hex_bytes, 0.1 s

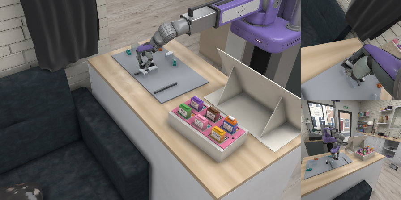R -25 885 1294, 0 100 0, -88 0 48, 14, tips 16 32 122, 23 62 123, 7 60 124, -8 28 64, -17 31 56. Base. Camera 1869, 1 65 76, 100 -1 0

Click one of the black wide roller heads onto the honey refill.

8A27007D3807800747FFF800800800800800800800800800800800800800800800800800800
